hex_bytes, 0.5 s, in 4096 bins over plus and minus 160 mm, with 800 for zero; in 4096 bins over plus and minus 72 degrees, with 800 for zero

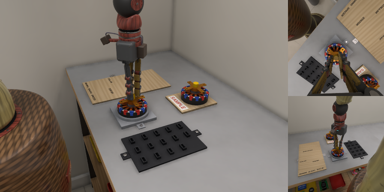R -43 385 671, 0 100 0, 34 0 94, 17. Camera 471, 0 51 86, 100 1 0

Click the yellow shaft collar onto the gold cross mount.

8197D8895800800800FF9
